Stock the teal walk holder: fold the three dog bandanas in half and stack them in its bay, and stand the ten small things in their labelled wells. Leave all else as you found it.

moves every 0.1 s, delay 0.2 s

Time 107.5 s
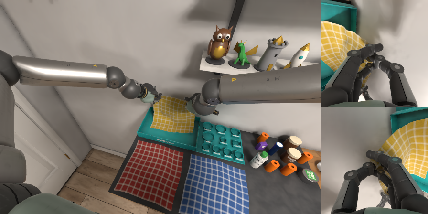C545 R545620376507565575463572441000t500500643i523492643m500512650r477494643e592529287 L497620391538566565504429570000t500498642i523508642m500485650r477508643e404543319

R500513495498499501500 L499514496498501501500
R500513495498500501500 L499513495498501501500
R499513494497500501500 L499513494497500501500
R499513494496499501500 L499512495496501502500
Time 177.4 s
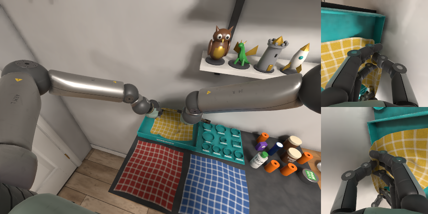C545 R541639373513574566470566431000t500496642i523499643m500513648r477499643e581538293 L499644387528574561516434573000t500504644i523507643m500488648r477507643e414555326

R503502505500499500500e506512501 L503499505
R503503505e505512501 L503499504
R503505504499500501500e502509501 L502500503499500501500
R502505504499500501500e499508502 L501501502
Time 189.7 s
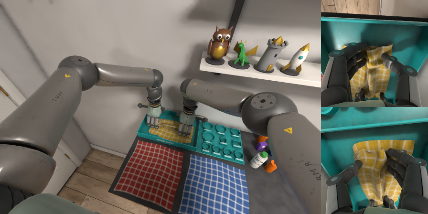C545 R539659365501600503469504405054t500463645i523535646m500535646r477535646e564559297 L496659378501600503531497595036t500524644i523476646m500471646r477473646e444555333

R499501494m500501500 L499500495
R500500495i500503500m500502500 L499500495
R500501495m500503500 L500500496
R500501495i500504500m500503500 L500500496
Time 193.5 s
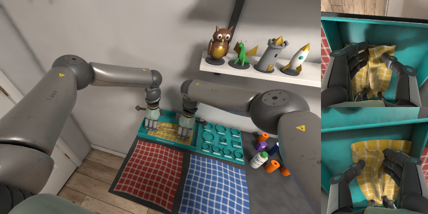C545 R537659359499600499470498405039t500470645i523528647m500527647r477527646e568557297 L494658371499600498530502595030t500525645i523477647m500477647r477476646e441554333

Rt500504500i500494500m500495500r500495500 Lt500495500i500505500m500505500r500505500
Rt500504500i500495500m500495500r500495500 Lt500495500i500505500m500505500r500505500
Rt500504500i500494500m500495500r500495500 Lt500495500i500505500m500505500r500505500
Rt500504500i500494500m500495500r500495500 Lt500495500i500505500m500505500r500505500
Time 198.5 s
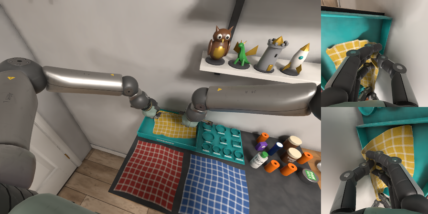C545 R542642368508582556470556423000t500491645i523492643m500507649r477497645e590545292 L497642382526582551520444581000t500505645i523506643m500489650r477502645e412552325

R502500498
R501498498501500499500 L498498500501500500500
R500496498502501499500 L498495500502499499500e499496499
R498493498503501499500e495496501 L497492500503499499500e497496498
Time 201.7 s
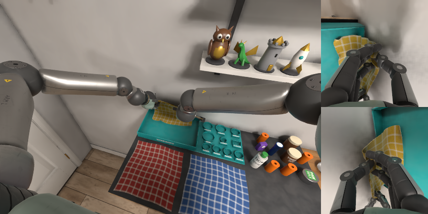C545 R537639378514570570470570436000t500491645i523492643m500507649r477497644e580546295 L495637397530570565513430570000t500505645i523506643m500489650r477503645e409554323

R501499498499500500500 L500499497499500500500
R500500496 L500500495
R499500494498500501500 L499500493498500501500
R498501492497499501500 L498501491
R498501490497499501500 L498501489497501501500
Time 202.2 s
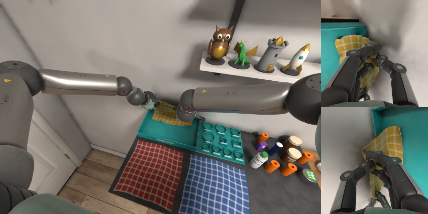C545 R537639378514571569470570435000t500491645i523492643m500507649r477497644e580546295 L495637396530571564513430571000t500505645i523506643m500489650r477503645e409554323

R497502489497500501500 L497503487496501502500
R497502489496500501500 L497502487496500502500
R497502489496499501500 L497503486496500502500
R498502489496499501500 L497503486496501502500
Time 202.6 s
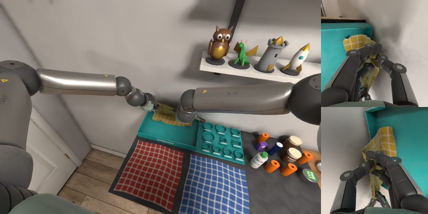C545 R536640375513574566469566431000t500491645i523492643m500507649r477496644e581546294 L493638392529574561515434574000t500505645i523506643m500489650r477503645e408553323

R498502489496499501500 L497502487497501502500
R497502489496500501500 L497502487497500501500
R497502490496500501500 L497503487496500501500
R497502490497499501500 L497503488496501502500
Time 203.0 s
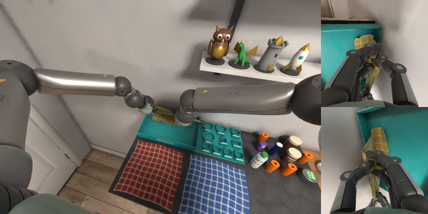C545 R534641371511578562470562427000t500491645i523492643m500507649r477496644e582546294 L492640387527578557518438577000t500505645i523506643m500489650r477503645e407553322

R498502491497499501500 L498502489497501502500
R499502493 L499501491498500501500
R500501495498500501500 L499500493
L499499496499500500500
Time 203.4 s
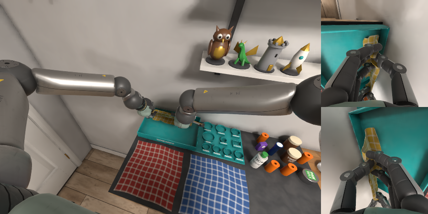C545 R533643366509582557469557424000t500491644i523492643m500507649r477496644e583546294 L491642382526582552520443580000t500505645i523506643m500489650r477504644e407553322

L500499498
hold
hold
hold
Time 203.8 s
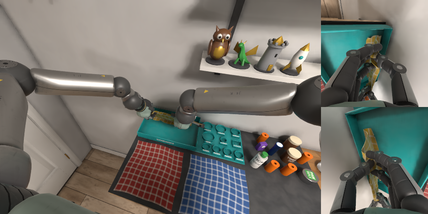C545 R532643366508583555469555423000t500491644i523492643m500507649r477495644e583546294 L490642381526582550519444581000t500505645i523506643m500489650r477504644e406553322

hold
R500498499
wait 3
R501496498501500500500 L501496499
R501492498 L501492498501500500500
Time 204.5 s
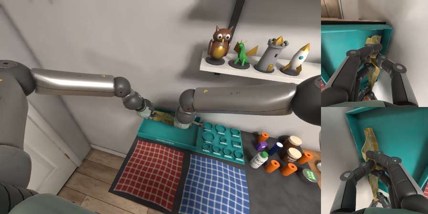C545 R532643366508583555469555423000t500491644i523492643m500507649r477495644e583546294 L490642381526582550520445581000t500505645i523506643m500489650r477504644e406553322

R501487498502501500500 L501487497501500499500e499493499
R501483497502501500500 L500484497501500499500
R500481495502500500500e502487497 L500481496502500499500
R501480494503500500500e502487497 L500480494502499498500
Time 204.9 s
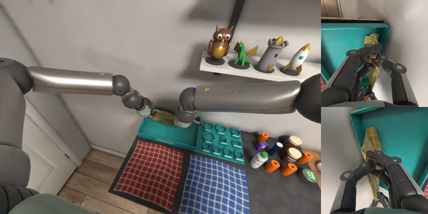C545 R532639365509582557468557424000t500491644i523492643m500507649r477495644e583544294 L490638380526582551519443580000t500505645i523506643m500489650r477504644e406551321

R501480494503500500500e503489497 L500480493502499498500
R500481493502501500500e503490497 L499481493502500498500
R500481493503501501500e502490497 L499481493502500499500
R500482493 L499482492502500499500
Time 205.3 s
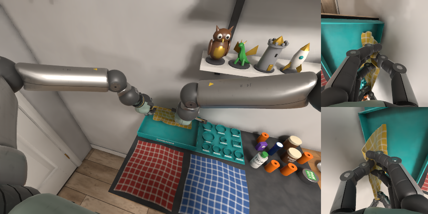C545 R532631364509579560468560426000t500491645i523492643m500507649r477495644e585539292 L490630378528579554517441579000t500505645i523506643m500489650r477504644e403548319

R500483492501500500500 L499483491
R499483490 L499484489
R498483488 L498484488
R498484487 L497484487500500499500
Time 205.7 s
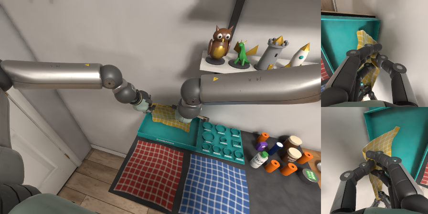C545 R532623361509578562468561428000t500491645i523492643m500507649r477495644e586533291 L489623375529578556516439577000t500505645i523506643m500489650r477504644e399546316

R498485486501500501500 L497485485
R497485484 L497485484
R497487483 L497486483499500500500
R497487482 L496486482
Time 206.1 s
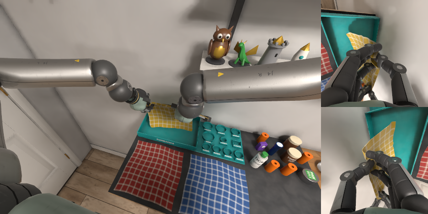C545 R530616355508577563467562428000t500491645i523492643m500507649r477495644e587529289 L488616369530578556516439577000t500505645i523506643m500489650r477504644e396544314

R497489483 L496488482
R497491485 L496490484
R497493488e496490497 L497493488e496495496
R499495491e496488497 L499495492
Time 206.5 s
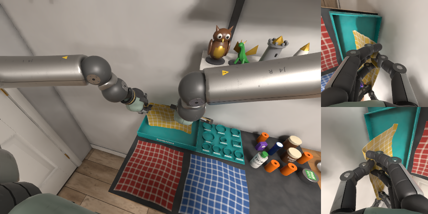C545 R529612349508577563467562428000t500491645i523492643m500507649r477496644e587525288 L486612363530578555516439578000t500505645i523506643m500489650r477504644e393542311

Re498493498 L500497495
hold
L501499498500500499500
R501499499500500501500
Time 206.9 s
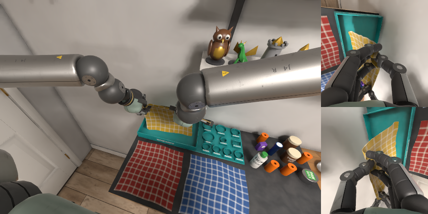C545 R528610346508577563467561428000t500491645i523492643m500507649r477496644e586521286 L485610360530578555516439578000t500505645i523506643m500489650r477504644e392540310

hold
hold
hold
hold
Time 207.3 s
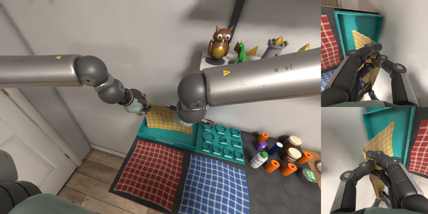C545 R528610346507578563467561428000t500491645i523492643m500507649r477496644e586521286 L485610360531578555515439578000t500505645i523506643m500489650r477504644e392541309

hold
L500499499
hold
hold
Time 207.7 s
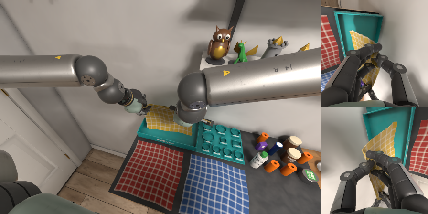C545 R528610346507578563467561428000t500491645i523492643m500507649r477496644e586521286 L485610360531578555515439578000t500505645i523506643m500489650r477504644e392541309

hold
hold
hold
hold
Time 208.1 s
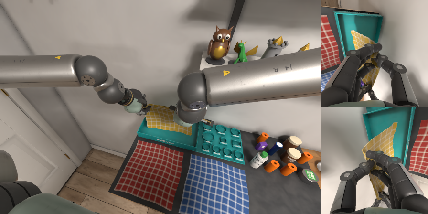C545 R528610346507578563467561428000t500491645i523492643m500507649r477496644e586521286 L485610360531578555515439578000t500505645i523506643m500489650r477504644e392541309

hold
hold
hold
hold
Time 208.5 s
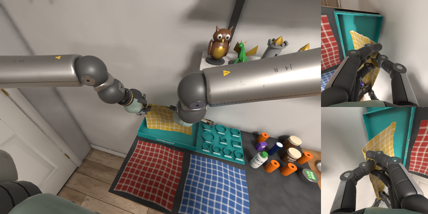C545 R528610346507578563467561428000t500491645i523492643m500507649r477496644e586521286 L485610360531578555515439578000t500505645i523506643m500489650r477504644e392541309

hold
hold
R501502498 L501502499
R500505498 L500505499
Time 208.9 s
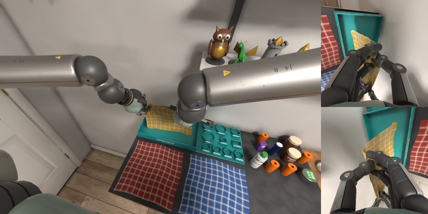C545 R528610346507578563467561428000t500491645i523492643m500507649r477496644e586521286 L485610360531578555515439578000t500505645i523506643m500489650r477504644e392541309

R500509499 L500509499500500501500
R501511499500500499500 L500511499
R501514499 L501513500
R500514500 L500514501501499501500
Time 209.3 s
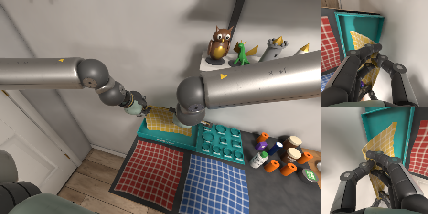C545 R528614346507578563467561428000t500491645i523492643m500507649r477496644e586523287 L485613360530578555516439578000t500505645i523506643m500489650r477504644e392542310

R500514500499500500500 L500515501
R502514500 L502513502
R502513502 L502512504
R502511505500500499500 L502511506500500501500
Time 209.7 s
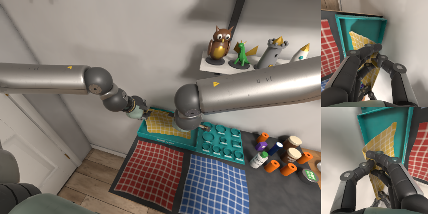C545 R528620347508578562468561427000t500491645i523492643m500507649r477496644e584527289 L485620361529578556515439578000t500505645i523506643m500489650r477504644e393544311

R504510508 L503510508
R505510510 L504510509
R505510512 L505509511
R506509514499500500500 L505509513499501501500e508500506
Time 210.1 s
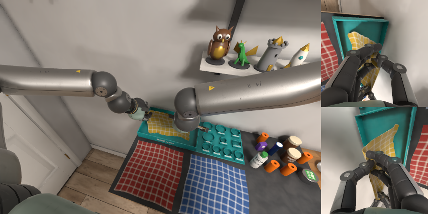C545 R529625350509578561468561427000t500491645i523492643m500507649r477496644e584531291 L486625365528578555516439578000t500505645i523506643m500489650r477504644e395547313

R505509513 L505509512
R505509513e499506502 L505508512
R505509512500500500500 L504509511
R504509511 L504509511
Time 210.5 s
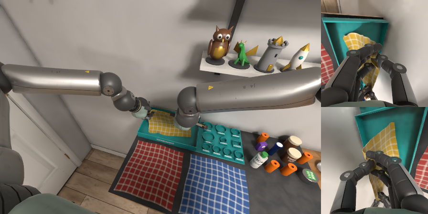C545 R531630356509579560468560426000t500491645i523492643m500507649r477496644e584535292 L488630370528579554518440578000t500505645i523506643m500489650r477504644e398547316

R504510511499500500500 L504510511500500501500
R505510511 L504510510499500501500
R505510510499500500500 L505510510499500501500
R504510510 L505510510
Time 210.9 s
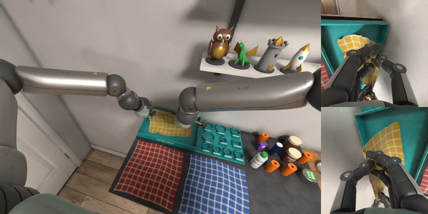C545 R532635362509580559468559426000t500491645i523492643m500507649r477496644e583538293 L490634376527580554518441579000t500505645i523506643m500489650r477504644e402550319

R504509510499499500500 L504509510499500501500
R505509510 L504509510
R505510510499500501500 L505509510
R505510510 L504509510499500501500
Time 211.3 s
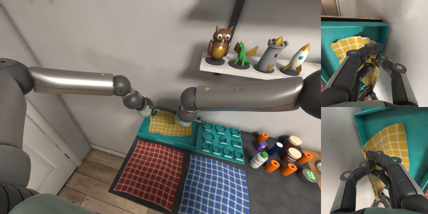C545 R534640367509581558469558424000t500491645i523492643m500507649r477496644e583542293 L491639381526581552519443580000t500505645i523506643m500489650r477504644e406551321

R504508509499500500500 L503509508
R503507507 L504507507
R502505506499500500500 L502505505500500500500
R502503503 L502502503
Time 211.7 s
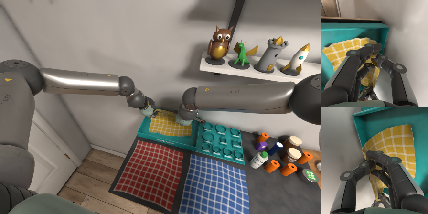C545 R536644372509582557469556423000t500491645i523492643m500507649r477496644e582545294 L493643385525582551519444580000t500505645i523506643m500489650r477504644e410553324

R502501501 L501501501
R501500499
hold
hold
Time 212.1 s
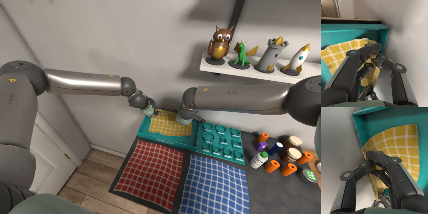C545 R536646374509583556469555423000t500491644i523492643m500507649r477495644e581547295 L493645387525582551519444581000t500505645i523506643m500489650r477504644e412554324

R501500498499500500500 L500500498499500501500
R501502498497500500500 L500502497497500502500
R501504497495499501500 L500504496495501503500
R501505497494499501500 L500505494494501503500e511497505
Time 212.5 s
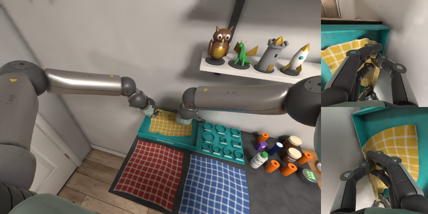C545 R536646374509583555469555422000t500491645i523492643m500507649r477495644e581547295 L493646387524583550520445581000t500505645i523506643m500489650r477504644e412554325

R501506497493499501500 L500506494493501504500e514497506
R500507496492499501500 L499507494492501505500e515499506
R500507496491499501500 L500507493492500505500e517498506
R500507496491500501500 L499507493492500505500
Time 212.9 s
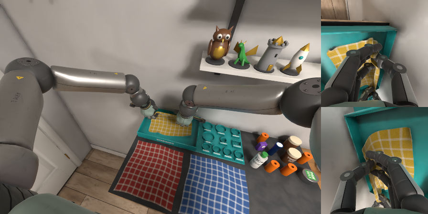C545 R536649373507588546469546417000t500491644i523492643m500507649r477496644e579549295 L493649385521589541524455586000t500505645i523506643m500489650r477504644e416553326

R500507496491500501500 L499506494492501505500
R500505497491500501500 L500505495492500504500
R500506496490500501500 L500506494492500505500
R501505497490500501500 L500505494492501505500
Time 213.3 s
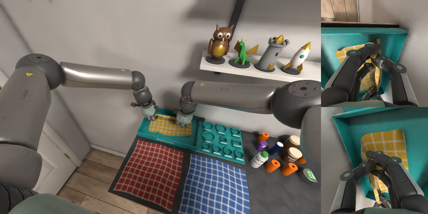C545 R536652371506594534469534411000t500491644i523492643m500508649r477495644e576551296 L492652383515594530527467590000t500505645i523506643m500489650r477504644e422552328

R501505497491499501500 L499505494492501505500
R501505496491499501500 L499505495492500505500
R501504496492500501500 L500503495493500505500
R500503497493500501500 L500502496494500504500
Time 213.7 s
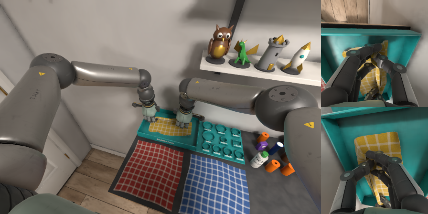C545 R536655370504598519470519407000t500491644i523492643m500508649r477496644e569554297 L492655380508598517530481594000t500505644i523506643m500489650r477504644e429552331

R500501497495500501500 L500501496495500503500
R501500497497500500500 L500501497497500502500
R501500497498500500500 L500500498
hold
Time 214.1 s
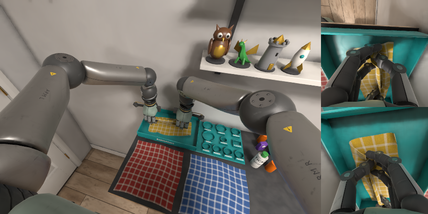C545 R535656370502599510470510405000t500491644i523492643m500508649r477495644e562558297 L492656379503600509530490595000t500505644i523506643m500489650r477504644e436552332

R501499498
hold
Rt500514493i500501500m500485493r500498499 Lt500485492r500502499
Rt500506496i500509502m500493495r500506501 Lt500494496i500492502m500510495r500494501
Rt500492500i500518504m500508498r500519503 Lt500511500i500478504m500495497r500482502
Rt500481501i500530504m500518498r500523503 Lt500523501i500472503m500486497r500477502
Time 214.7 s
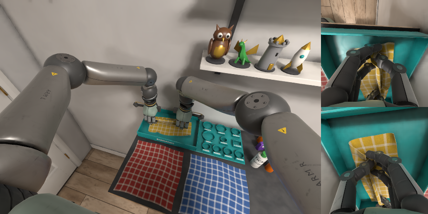C545 R535657370502600508470509405000t500491644i523492643m500508649r477496644e559559297 L491656379502600508530491595000t500505644i523506643m500489650r477504644e437553332

Rt500478501i500524502m500519499r500525502 Lt500525501i500479502m500483498r500475502
Rt500484501i500520501r500518501 Li500483501m500486500
Rt500492500m500506500 Lt500509500i500491500m500494500r500490500
Rr500505500
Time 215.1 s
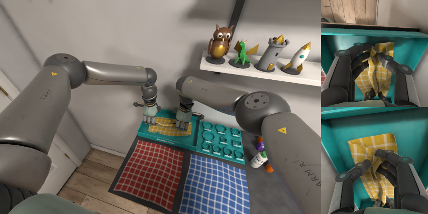C545 R535657370503600508470509405017t500483645i523512646m500517647r477513646e560559297 L491656379502600508530491595016t500516645i523485646m500483647r477487646e437553332

hold
Lr500499500
hold
hold
hold
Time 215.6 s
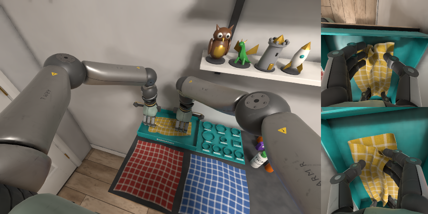C545 R535657370502600508470509405038t500471645i523527647m500527647r477527647e560559297 L491656379502600508530491595038t500529645i523474647m500473647r477474646e437553332

hold
R501499497
hold
hold
R501499497
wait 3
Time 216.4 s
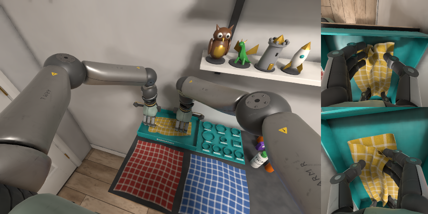C545 R535657369502600508470509405038t500471645i523527647m500527647r477527647e560558297 L491656379502600508530491595038t500529645i523474647m500473647r477474646e436553332

R500498498e493512499
Re492517499
Re492518498
Re493515497
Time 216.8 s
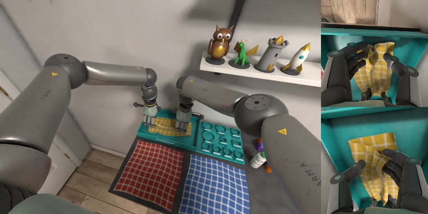C545 R535657370502600509470509405038t500471645i523527647m500527647r477527647e560560297 L491657379502600508530491595038t500529645i523474647m500473647r477474646e437553332

Re491513498
Re491512497
R501499497e491511497
Re491509497
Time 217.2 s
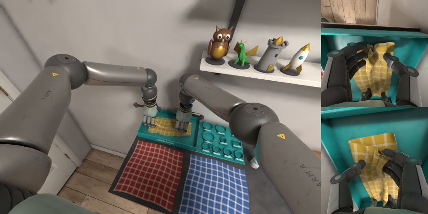C545 R535657370502600508470509405038t500471645i523527647m500527647r477527647e558567297 L491657379502600508530491595038t500529645i523474647m500473647r477474646e437553332

hold
Re494506498
hold
Re496508498
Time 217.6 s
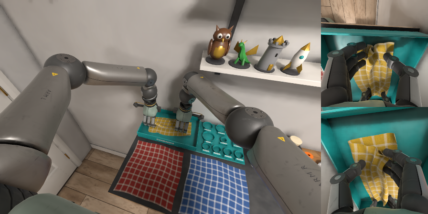C545 R535657370503600508470509405038t500471645i523527647m500527647r477527647e557570296 L491657379502600508530491595038t500529645i523474647m500473647r477474646e437553332

R501498497501500500500
Re501508498
Re500506498
Re500507498
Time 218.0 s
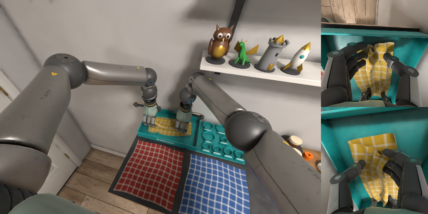C545 R535657369503600508470509405038t500471645i523527647m500527647r477527647e557573296 L491657379502600508530491595038t500529645i523474647m500473647r477474646e437553332

Re502509498
R500498498e502510498
Re502512497
Re501512497
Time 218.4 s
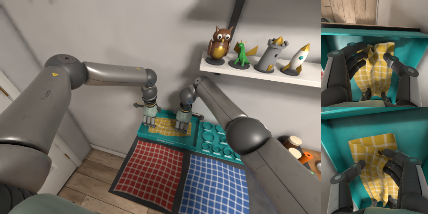C545 R536658369503600508470509405038t500471645i523527647m500527647r477527647e559578295 L491657379502600508530491595038t500529645i523474647m500473647r477474646e437553332

R501499497e500513496
Re500515495
Re499515495
Re498517494
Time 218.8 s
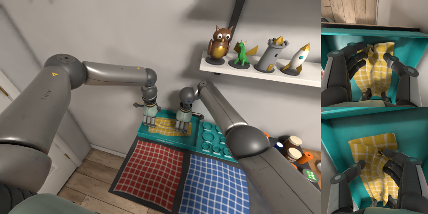C545 R535657369502600508470509405038t500471645i523527647m500527647r477527647e560584293 L491657379502600508530491595038t500529645i523474647m500473647r477474646e437553332

Rt500501500i500499500m500499500r500499500e497517493 Lt500499500i500501500m500501500r500501500
R501498498t500504500i500496500m500496500r500496500e497511495 L501498499499500500500t500496500i500504500m500504500r500504500
R501498499500500500500t500503499i500498499m500498499r500498499e498501499 L502499499t500496499i500502500m500503500r500502500
R501498500499501500500t500501500i500499500m500499500r500499500e499493503 L503499500499500501500t500499500i500501500m500501500r500500501
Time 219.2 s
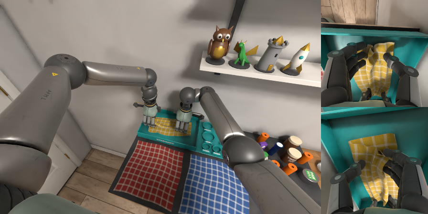C545 R535657369502600508470508405037t500471645i523527647m500526647r477527647e559591290 L491657379502600508530491595037t500529645i523474647m500474647r477474646e437553332

R501498501498500501500t500502500i500498500m500498500r500498500e499488505 L503499500498500501500t500499500m500501500r500500501
R501498502497500501500t500505499i500497500m500497500r500497500 L504499501497500501500t500494498i500503499m500504499r500503499
R501498503497500501500t500499500i500499500m500499500r500499500 L504499502497500501500t500498500i500501500m500501500r500502500
R502498503497500501500t500501500i500499500m500499500r500499500 L504499502497500501500t500499500
